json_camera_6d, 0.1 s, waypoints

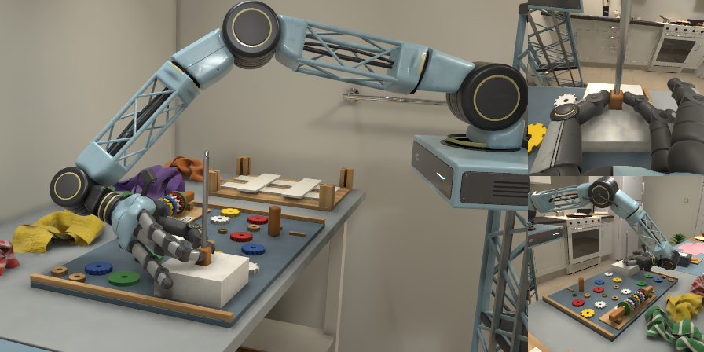R -120 134 1122, 88 37 -30, -38 16 -91, 17, tips 0 -20 175, 30 94 176, 0 20 177, -30 103 173. Camera 1243, 4 -98 -22
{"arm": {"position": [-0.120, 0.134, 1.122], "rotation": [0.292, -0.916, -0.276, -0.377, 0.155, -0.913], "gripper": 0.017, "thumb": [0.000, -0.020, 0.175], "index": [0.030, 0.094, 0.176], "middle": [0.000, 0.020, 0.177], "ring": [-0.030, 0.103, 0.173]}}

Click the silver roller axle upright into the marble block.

{"arm": {"position": [-0.120, 0.149, 1.126], "rotation": [0.270, -0.917, -0.293, -0.379, 0.179, -0.908], "gripper": 0.002, "thumb": [0.000, 0.009, 0.160], "index": [0.030, 0.094, 0.176], "middle": [0.000, -0.026, 0.150], "ring": [-0.030, 0.108, 0.170]}}
